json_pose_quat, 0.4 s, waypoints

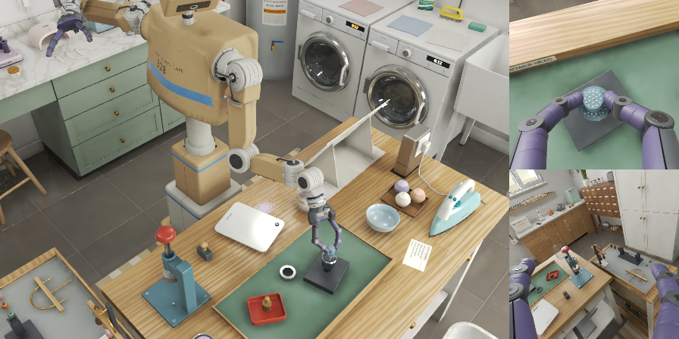R 359 -185 619, 56 79 -27, 71 -62 -33, 126, tips 0 -74 146, 0 74 147. L 71 732 147, 15 59 -79, 97 -25 0, 18, tips 0 17 145, 0 -18 146. Base. Camera 971 1247 1392, -53 -51 -67, -70 71 2
{"right": {"position": [0.359, -0.185, 0.619], "rotation": [0.369, -0.760, -0.235, -0.481], "gripper": 0.126, "thumb": [0.000, -0.074, 0.146], "index": [0.000, 0.074, 0.147]}, "left": {"position": [0.071, 0.732, 0.147], "rotation": [0.199, -0.748, -0.579, -0.256], "gripper": 0.018, "thumb": [0.000, 0.017, 0.145], "index": [0.000, -0.018, 0.146]}, "base": [0.000, 0.000, 0.000]}

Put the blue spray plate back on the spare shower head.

{"right": {"position": [0.359, -0.186, 0.619]}, "left": {"position": [0.074, 0.733, 0.143], "rotation": [0.200, -0.752, -0.577, -0.249], "gripper": 0.003, "thumb": [0.000, 0.006, 0.141], "index": [0.000, -0.002, 0.140]}}
